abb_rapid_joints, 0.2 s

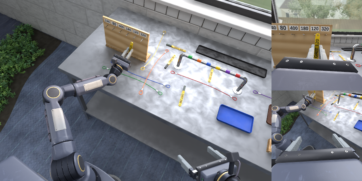R joints -31 -5 -23 93 24 71 122, 409 -135 323, 28 72 -64, 87 -47 -14, 110. L joints 62 63 64 80 -31 -37 130, 710 499 149, 95 25 19, 27 -96 -7, 15. Torso joints 432. Base. Camera 128 -95 985, 40 37 -84, 70 -71 3
T_ROB_R: MoveAbsJ [-30.5,-5.1,-23.2,93.3,24.1,71.2,121.9], vmax, fine, tool0;
T_ROB_R: g_MoveTo 110.0;
T_ROB_L: MoveAbsJ [62.1,63.1,64.0,79.6,-30.7,-36.7,129.8], vmax, fine, tool0;
T_ROB_L: g_MoveTo 15.0;
Set_torso [432.1];
Set_base [0.0,0.0,0.0];

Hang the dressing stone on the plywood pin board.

T_ROB_L: MoveAbsJ [61.6,67.4,66.5,75.7,-37.5,-37.8,134.2], vmax, fine, tool0;
T_ROB_L: g_MoveTo 0.5;
Set_base [0.1,-0.2,0.0];
